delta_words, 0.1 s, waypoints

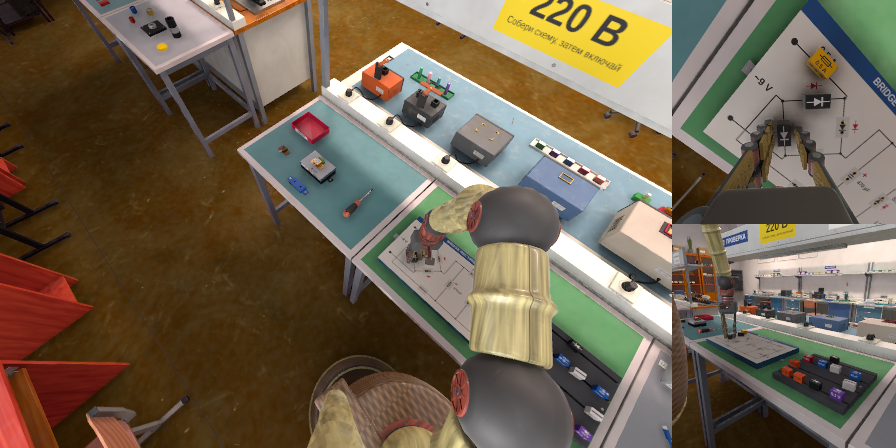R 296 1001 372, 0 100 -1, 100 0 -2, 32. Base. Camera 1053, 0 89 45, 100 0 0

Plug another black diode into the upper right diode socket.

R up 6 tipaway 0 B500500500
